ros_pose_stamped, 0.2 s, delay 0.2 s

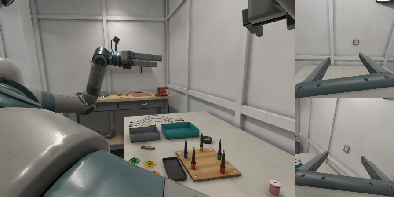R 595 -418 490, 99 8 -7, 8 -99 11, 128. L 652 71 433, 80 -59 -10, -57 -80 19, 111. Camera 105 -462 394, 66 73 -18, 74 -67 -3
right_pose: {position: {x: 0.5953, y: -0.4175, z: 0.4898}, orientation: {x: 0.729, y: 0.067, z: 0.681, w: 0.010}}
right_gripper: {position: 0.1280}
left_pose: {position: {x: 0.6524, y: 0.0709, z: 0.4326}, orientation: {x: 0.723, y: -0.164, z: 0.615, w: 0.269}}
left_gripper: {position: 0.1110}

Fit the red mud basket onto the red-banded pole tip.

right_pose: {position: {x: 0.5948, y: -0.4173, z: 0.4902}, orientation: {x: 0.729, y: 0.067, z: 0.681, w: 0.010}}
left_pose: {position: {x: 0.6086, y: 0.0243, z: 0.3262}, orientation: {x: 0.762, y: -0.293, z: 0.522, w: 0.248}}
left_gripper: {position: 0.1010}
